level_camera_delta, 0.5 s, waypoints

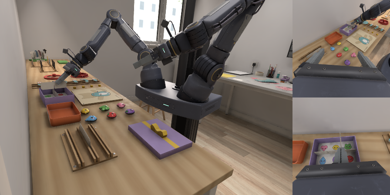R -455 247 897, -59 67 -45, -61 0 79, 1. L -12 93 675, -83 53 18, 25 6 97, 110. Base. Camera 1115, 2 32 95, 100 -7 0

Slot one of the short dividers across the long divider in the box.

R501510501500500500499 L501500500499500500500 B500500500
